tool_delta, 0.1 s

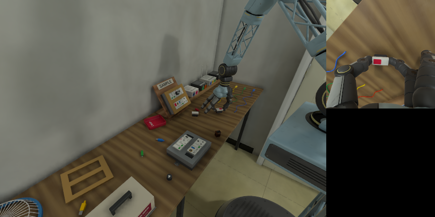R 384 584 930, 0 100 -1, -99 0 -14, 40, tips 0 -34 176, 30 112 167, 0 30 178, -30 113 166. Camera 1431, -1 53 85, 100 2 0

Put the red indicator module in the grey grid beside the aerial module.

R511510466500500490485t500506499i500496503m500491498r500492505
